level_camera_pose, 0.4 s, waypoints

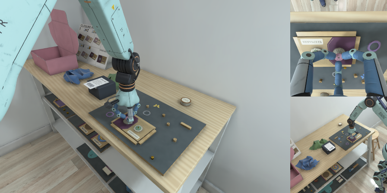R -58 441 509, 0 100 0, -30 0 95, 18, tips 0 -16 133, 15 8 133, -15 8 133. Base. Camera 483, 2 54 84, 100 -3 0
R486610377500600500470500595018t500500500i500500500m500500500 B500500500

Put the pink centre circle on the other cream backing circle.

R485611377499600500470500595003t500508495i488494492m512493492
